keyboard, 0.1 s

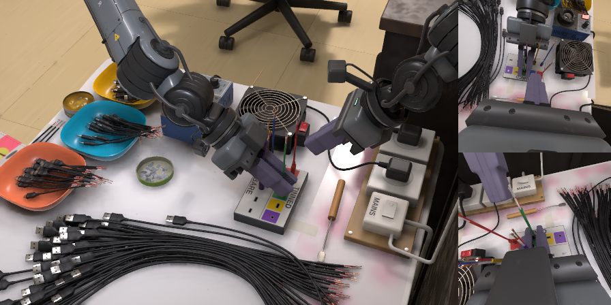R 78 733 672, 73 62 -30, -38 0 -92, 11. L 124 653 682, -60 76 25, 38 0 92, 0. Base. Camera 780, -1 70 71, 100 2 0

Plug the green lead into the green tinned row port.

R> f1 x11
